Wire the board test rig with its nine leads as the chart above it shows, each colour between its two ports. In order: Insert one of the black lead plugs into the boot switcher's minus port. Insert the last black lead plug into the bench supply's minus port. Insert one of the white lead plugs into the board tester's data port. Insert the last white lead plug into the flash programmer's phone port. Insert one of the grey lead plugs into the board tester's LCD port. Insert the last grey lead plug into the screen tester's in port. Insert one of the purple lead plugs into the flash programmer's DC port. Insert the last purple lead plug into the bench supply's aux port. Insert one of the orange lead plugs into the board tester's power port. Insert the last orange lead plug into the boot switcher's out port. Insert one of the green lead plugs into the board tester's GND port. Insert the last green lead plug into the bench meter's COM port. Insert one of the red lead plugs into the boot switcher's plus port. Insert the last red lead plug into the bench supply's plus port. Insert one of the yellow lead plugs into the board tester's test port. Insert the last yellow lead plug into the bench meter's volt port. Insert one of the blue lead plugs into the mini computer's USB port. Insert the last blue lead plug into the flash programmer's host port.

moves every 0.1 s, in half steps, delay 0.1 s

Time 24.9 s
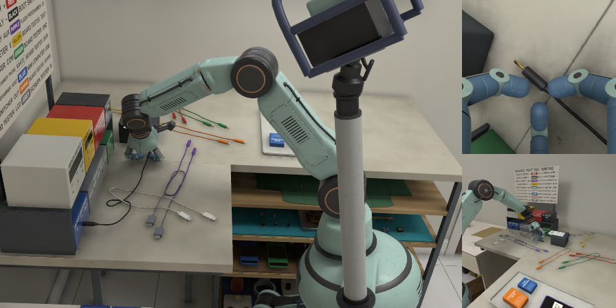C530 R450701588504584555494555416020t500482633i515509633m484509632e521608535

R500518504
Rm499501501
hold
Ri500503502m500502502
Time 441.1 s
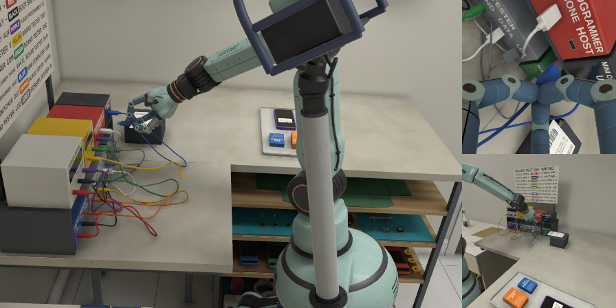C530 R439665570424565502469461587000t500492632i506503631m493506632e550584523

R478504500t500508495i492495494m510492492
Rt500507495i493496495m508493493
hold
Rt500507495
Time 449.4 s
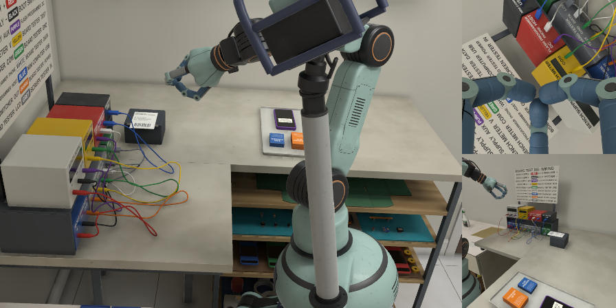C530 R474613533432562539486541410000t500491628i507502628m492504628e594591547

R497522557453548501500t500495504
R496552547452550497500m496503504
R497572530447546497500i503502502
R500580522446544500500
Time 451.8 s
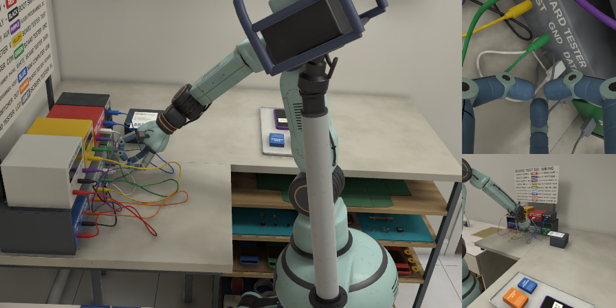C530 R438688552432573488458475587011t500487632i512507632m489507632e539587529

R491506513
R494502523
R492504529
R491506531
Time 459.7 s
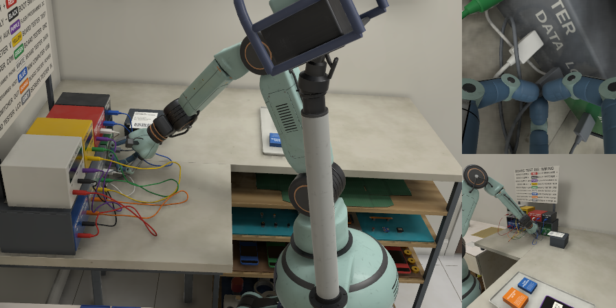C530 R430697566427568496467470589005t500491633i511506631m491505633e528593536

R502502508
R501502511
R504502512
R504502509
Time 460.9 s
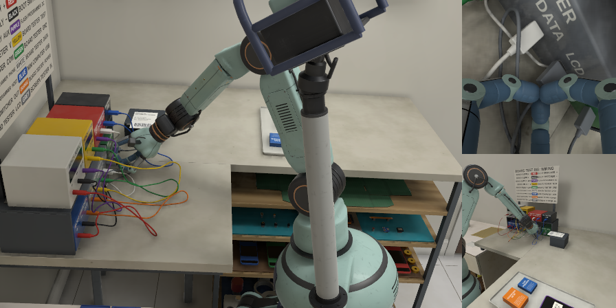C530 R431697567427568496467470589001t500492632i508504630m494506632e528593536

R507498501
R513498500
R518498500t500503498m503496497
R522498500t500504498i498499499m504496497
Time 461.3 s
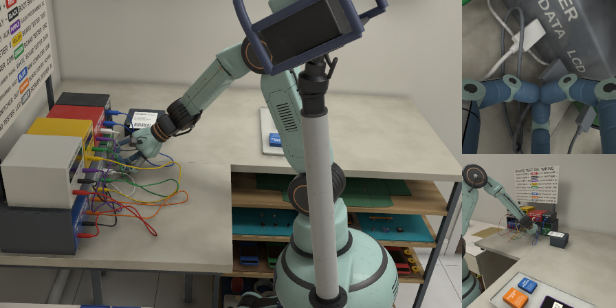C530 R433697567427568496467470590000t500493632i508504631m494505632e529592536

R524498499i497498498m504495496
R527498500t500504497i496498498m505495496
R527498500t500505497i495497497m506495495
R524498499i494497497
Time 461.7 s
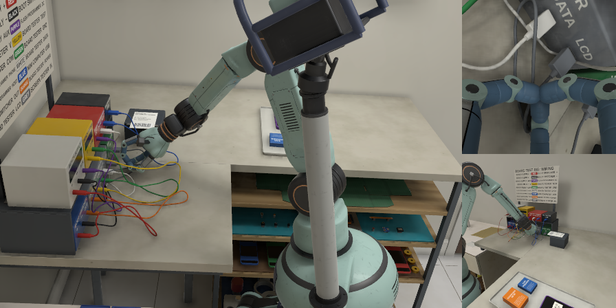C530 R438697568427568496467470590000t500494632i507504631m495504632e532590535

R515500499t500506496i494497496m507495494
Ri493496496m508494494
Rt500507495i492496494m509494493
Ri492495494m509493493
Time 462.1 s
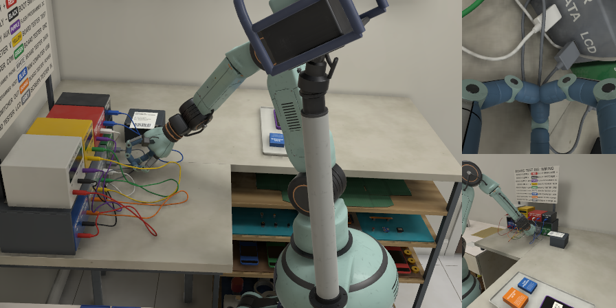C530 R440697567427568496467470589000t500494632i507504631m495504632e533590534

Rt500508494i491495493m510493492
Rt500509494i490495493m511493491
R497496499t500507495i491495494m509494493
R493490499t500501497i497498497m503497496
R491486500t500495500i502502501m496501500
R489484501t500493501i505503502m493503501
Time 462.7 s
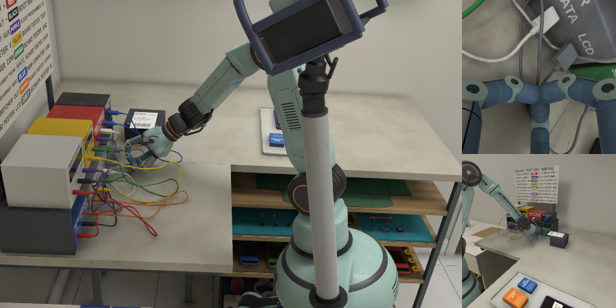C530 R439695567427568496467470590000t500493632i507503631m495504631e534590534

R487488500502498499500
R482496500i503502501
R479500499502498499500t500499500
R479500499501498497500
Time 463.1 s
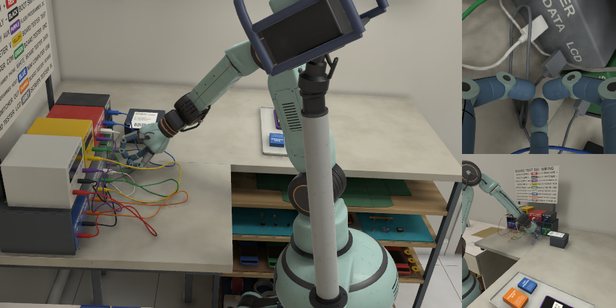C530 R436693567427569496466469589011t500487633i511506633m488507633e533590534

R480502501501498497500
R479502499501496497500
R482504500
R488506499502498499500
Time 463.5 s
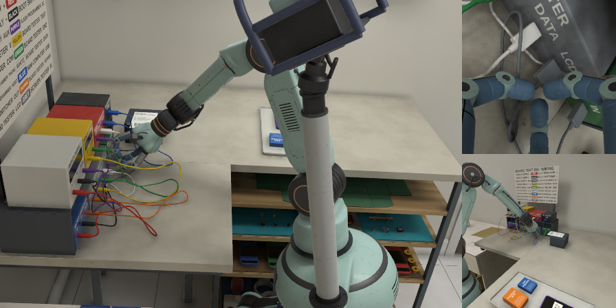C530 R431694567429570495463469588011t500487633i512507632m488507633e530591535

R493510499
R496512500
R496512502
R496510502
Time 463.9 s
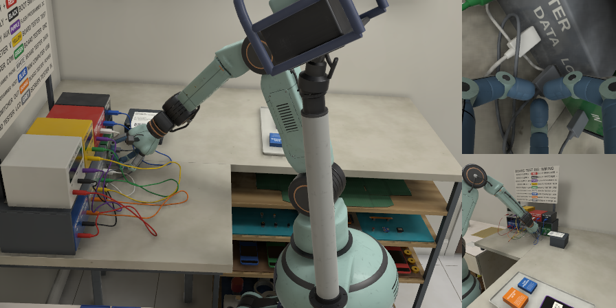C530 R430696567429570495463469587011t500487633i512507632m488507633e528593536

R496506500
hold
R500502500
hold
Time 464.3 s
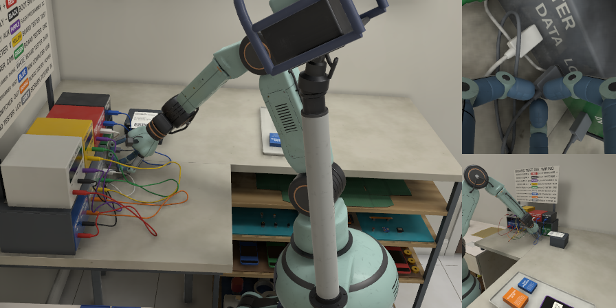C530 R430697567429570495463469587011t500487633i512507632m488507632e527593536

Rm501500500
hold
Rt500505500m504498500
Rm504498500
Rt500505500m504498500
Rt500501500m501500500
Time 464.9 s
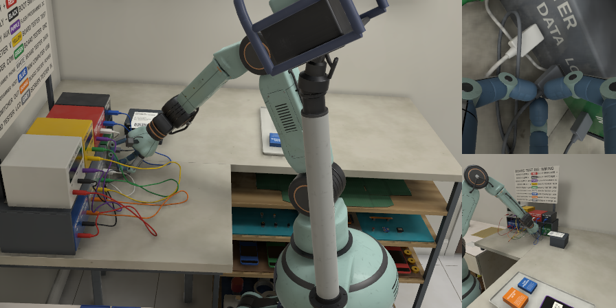C530 R430697567429570495463469587008t500490633i512507633m490506633e527593536

Rt500504497i495497497m505497496
R496498500i494496496m506496495
Ri495497497m505497496
hold
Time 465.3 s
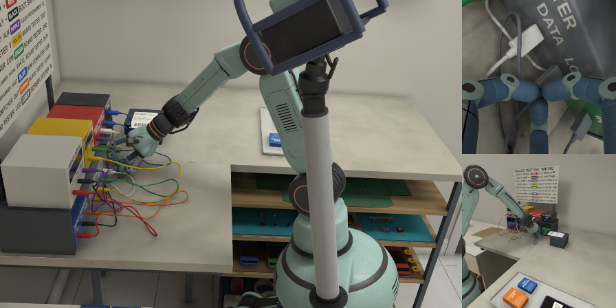C530 R430697567429570495463469587005t500491632i510506631m491505632e528593536

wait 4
R499500498
R500498496
R500500496
R501500497
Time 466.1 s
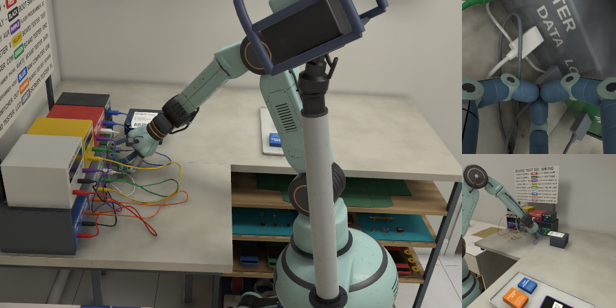C530 R430697567429570495463469587004t500491632i509505630m491505632e528593536

R502500504
R505500511
R505500511
hold
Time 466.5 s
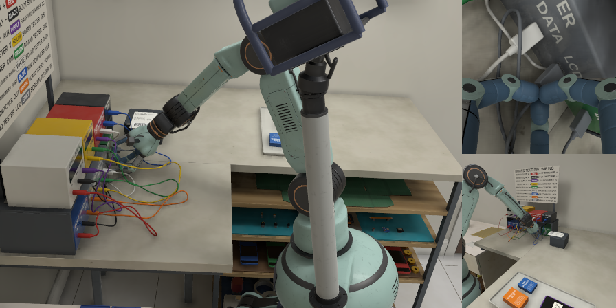C530 R431697568429570495463469587001t500492632i507504630m493505632e528593536

R504500498t500503498i498499499m504497497
R504500494t500504498m505496497
Ri497498499
Rt500505497i496498498m506495496
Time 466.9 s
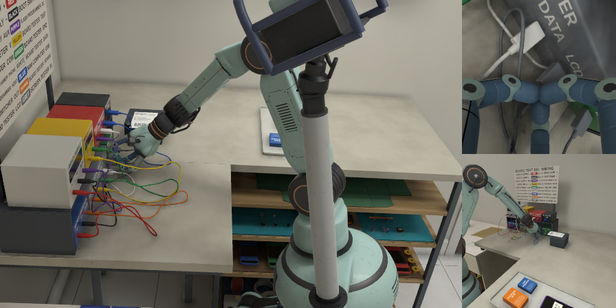C530 R431697567429570495463469587000t500492632i507504630m493505632e528592536

Rm507495495
R502500499t500506496i494497497m508494494
Ri494497496
R500498500t500507495
Ri494496496
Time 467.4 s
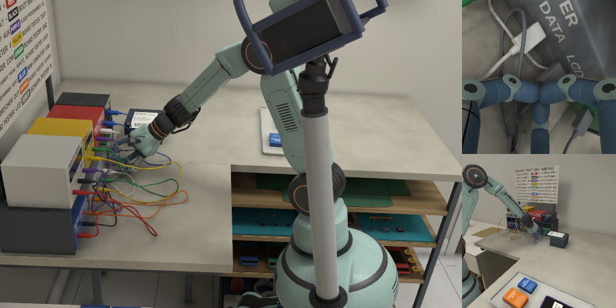C530 R431697567429570495463469587000t500492633i507504630m493505632e528592536

R500496500
R500496500
hold
hold
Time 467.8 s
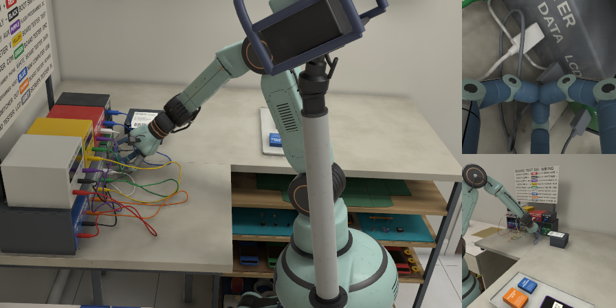C530 R431696567429570495463469587000t500492633i507504630m493505633e529592536

R500494500t500507495
R502490499499498503500t500502497i498499498m504496496
R502492499496494511500t500494500i505503501m496501499
R500496500492490520500t500488500i510506502m490504500
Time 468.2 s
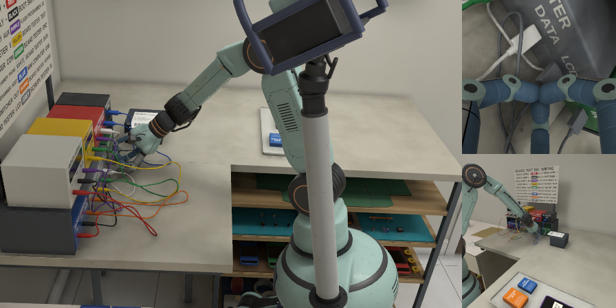C530 R431695567427568492462469587002t500491632i507504630m492505632e529592536

R498496501489486528500t500488500i510506502m489505500
R496496502489486532500t500493500m492504501
R497496504490488530500
R497496504494490523500m499501500
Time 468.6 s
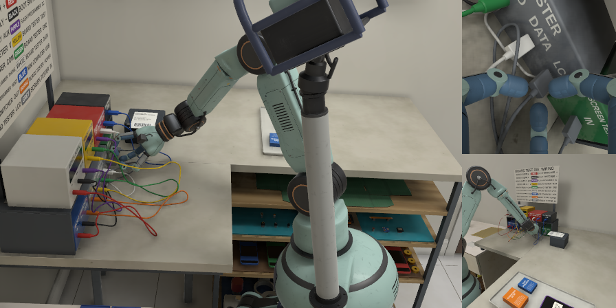C530 R430693567416550480460467586024t500480632i517510632m483510633e525595542

R498498501496494515500
hold
hold
hold
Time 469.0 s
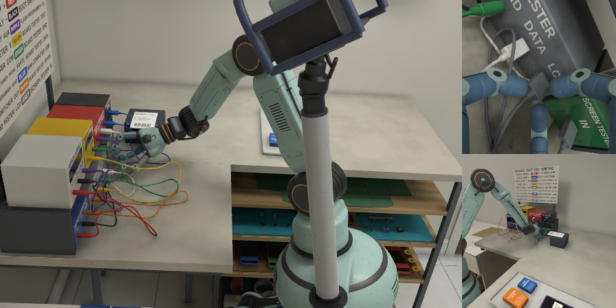C530 R430693567413544477460466585024t500480632i517510632m482510632e524597544

R496500497496498497500t500498500i503501500m498501500
R492502497494496496500
R490504498t500498500
R488504499497498499500
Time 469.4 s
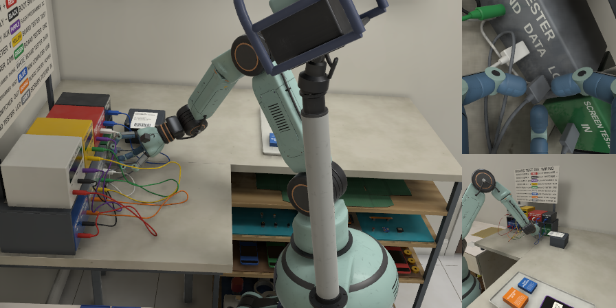C530 R429693567414545475458469585028t500478632i520511632m481511632e523598545

R488502499
R488504499i500501500
R488504499
R488504499
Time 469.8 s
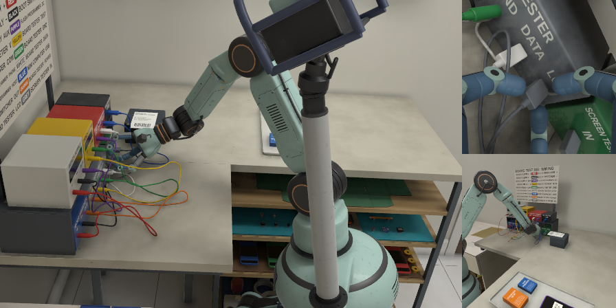C530 R426694566415545474458469585029t500477632i520511632m480511633e521599546

hold
hold
R498500501t500500501
Ri499501501
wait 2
R497502499500506500500i499500500
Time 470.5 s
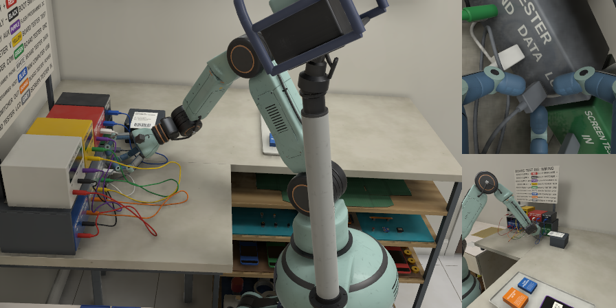C530 R425694566414545474458469585030t500477633i520512633m480511633e521599546

R496502500500510500500
R496500502502510499500
R496500502501510497500
R496502502499508498500
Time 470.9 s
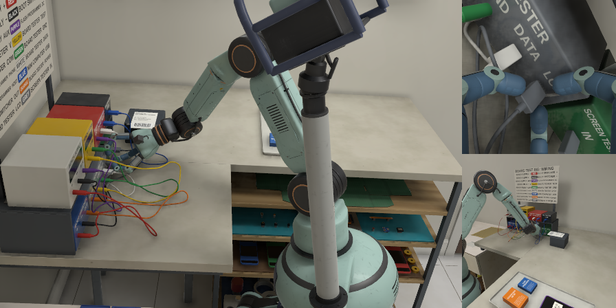C530 R425694567413545480464469588029t500478633i520511633m480511633e522598544

Ri499501499
R497502499t500499499
hold
Rt500504500i495498500m504498500
Ri496498500
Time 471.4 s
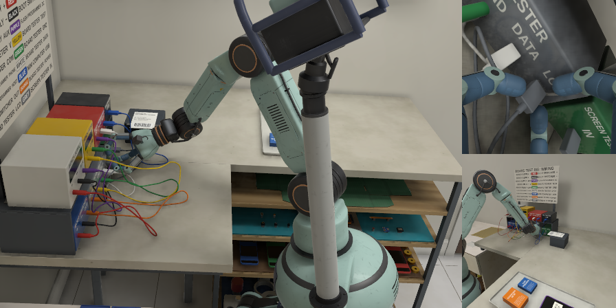C530 R425694567413545481465469589029t500478632i520511632m480511633e522598544

Rt500504501i496498500m504498500
Rt500498500i496498500m500500499
Ri496498500
Ri496498500
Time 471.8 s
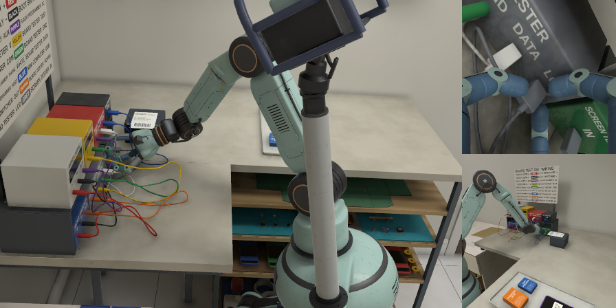C530 R425694567413545481465469589024t500479633i515509633m482511633e522598544

Ri496498500
Ri496498500
Ri496498500
Ri495498500
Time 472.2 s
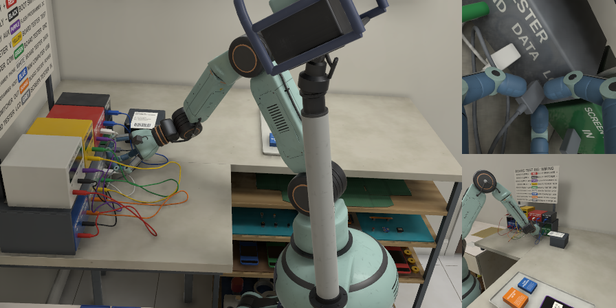C530 R425694567413545481465469589021t500478632i511506633m482511632e522598544

Ri495498500
Ri495497500
Ri495497500
Ri495497500
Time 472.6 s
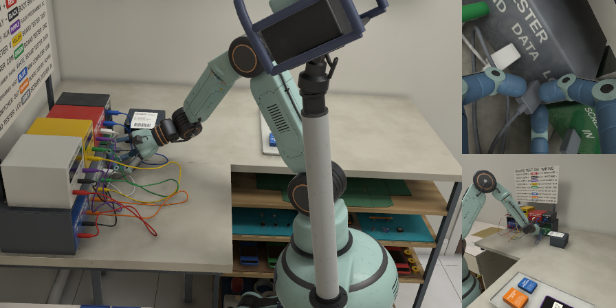C530 R425694567413545481465469589017t500478632i506503633m482511632e522598544

Ri495497499
Rt500509497i491495492m509494495
Rt500516491i484491481m519489486
Rt500516491i485491483m518489487
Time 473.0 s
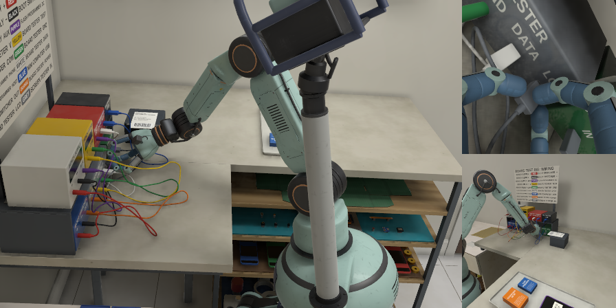C530 R425694567413545481465469589010t500481632i500500631m483511632e522598544

Rt500515491i488493488m518487486
Rt500516490i493496496m517486486
Rt500516489i497499501m517484486
Rt500517489i497499502m518484485
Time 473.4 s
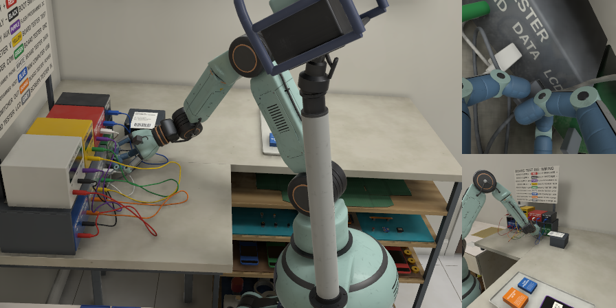C530 R425694567413545481465470589009t500489629i487492617m493508627e522598544

Rt500509495i499501504m510492493
Rt500507497i502502506m507493495
Rt500502504i513509515m499498505
Rt500502503
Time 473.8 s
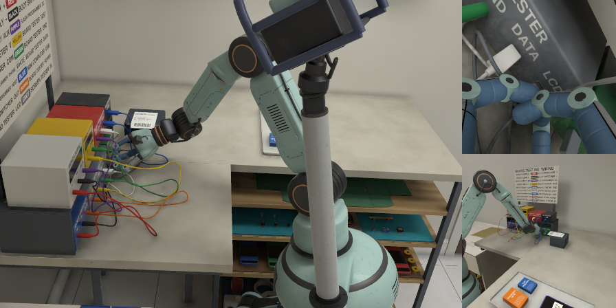C530 R425694567413545481465470589006t500491630i487492619m494506629e522598544

Rt500503501m501497502
Rt500506499m504495499
Rt500507499
Rt500507498m505494498
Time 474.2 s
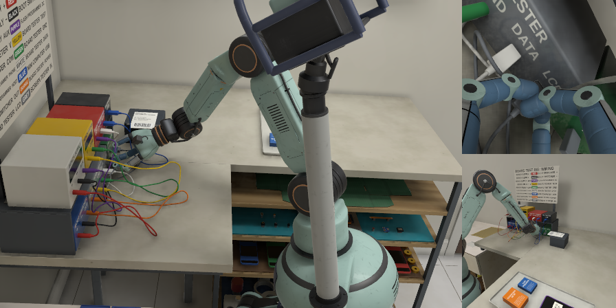C530 R425694567413545481465469589002t500492635i491496624m494507634e522598544

Rt500507498m505493498
Ri509503508m506493497
Rt500512491i500498501m512489488
Rt500519483i492493492m521484476
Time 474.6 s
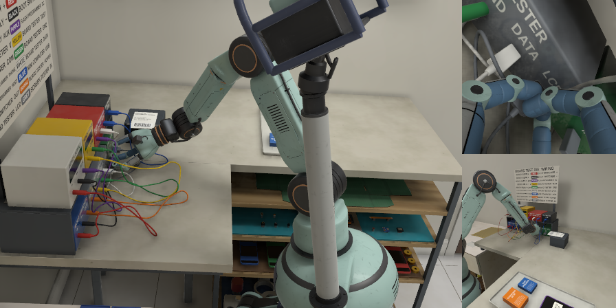C530 R425694567413545481465469589000t500495636i491497625m495507636e522598544

Rt500524477i487490485m526481466
R500500500t500522479i491493489m523481469
Rt500518483i497497498m519481475
Rt500516485i502501506m510482484
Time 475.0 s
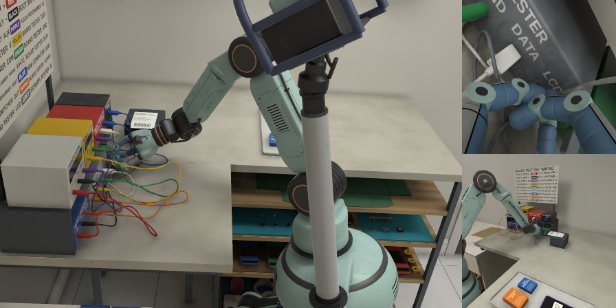C530 R425694567413545481465469589011t500502631i479488610m513506623e522598544

Rt500515485i505504511m505484490
Ri504503508m505484488
Rt500516483
Ri503503506m505484487
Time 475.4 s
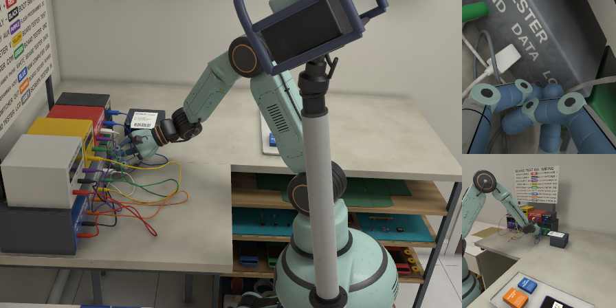C530 R425694567413545481465469589013t500503632i479487611m515505623e522598544

Rt500515484
hold
hold
hold
hold
Rt500515483
hold
hold
Rm505483487
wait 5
R500496500m506487487
R500492500t500510487i508506510m503489491
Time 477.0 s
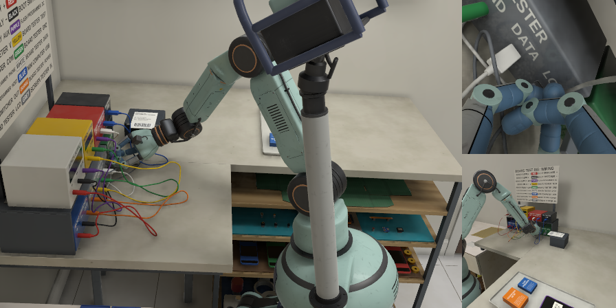C530 R425694567413545481465469589014t500504631i479487611m515505623e522598544

R500490500t500495496i522514517m490496501
R500492500t500480502i532519520m475505508
R504494500t500482502i535521521m472507509
R506496499t500484502m478504504
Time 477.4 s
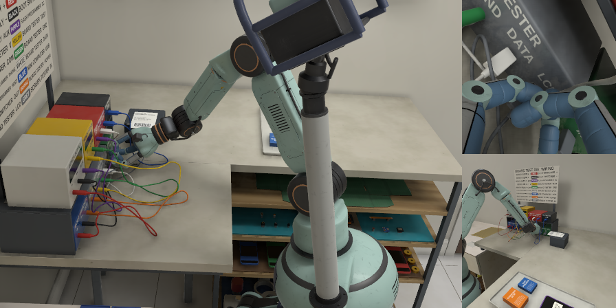C530 R425692567413545481465470589002t500487633i499498623m495510631e523597543

R509496500i518512509
R510496502m493498501
R512496501i505503502
R513498498
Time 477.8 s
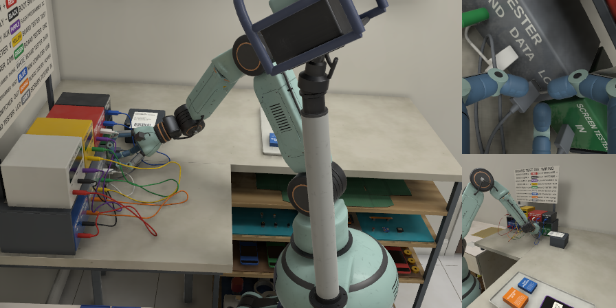C530 R427691567413545482465469589023t500480633i516510632m484510633e524596542

R508500498i502501501
hold
Ri499500500
Ri499500500
R500500500501500497500t500505500i495497500m504498500
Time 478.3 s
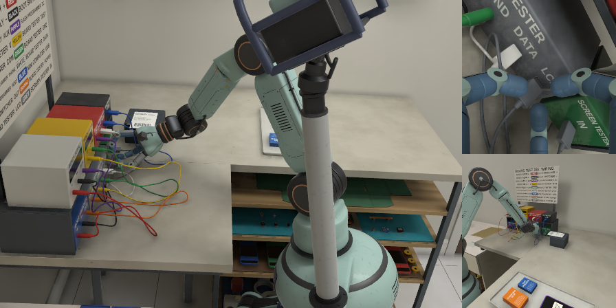C530 R428691567413545481465469589024t500480633i517510633m483510633e525596542

R504502500504502489500
R508502498508506480500t500505500i496497500m504498500
R513502498511508472500t500504497i494496496m506496496
R514504497513508467500t500500499i499499499m501500499
